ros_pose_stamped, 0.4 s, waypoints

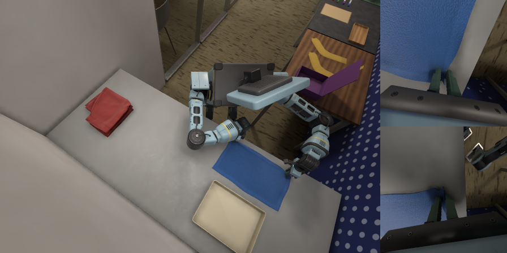R 336 9 795, 10 0 -100, -85 52 -8, 12. L 566 323 794, 8 -5 -100, -83 56 -9, 14. Base. Camera 749 -358 1907, -42 5 -90, 3 100 4
right_pose: {position: {x: 0.3357, y: 0.0089, z: 0.7947}, orientation: {x: -0.490, y: 0.871, z: -0.023, w: 0.043}}
right_gripper: {position: 0.0119}
left_pose: {position: {x: 0.5661, y: 0.3231, z: 0.7945}, orientation: {x: -0.469, y: 0.882, z: -0.040, w: 0.024}}
left_gripper: {position: 0.0144}
base: {forward: 0.0000, left: 0.0000, turn_left: 0.000}

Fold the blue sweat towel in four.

right_pose: {position: {x: 0.3408, y: 0.0050, z: 0.7928}, orientation: {x: -0.490, y: 0.870, z: -0.023, w: 0.041}}
right_gripper: {position: 0.0054}
left_pose: {position: {x: 0.5712, y: 0.3199, z: 0.7915}, orientation: {x: -0.468, y: 0.883, z: -0.037, w: 0.024}}
left_gripper: {position: 0.0061}
base: {forward: -0.0002, left: 0.0001, turn_left: 0.000}
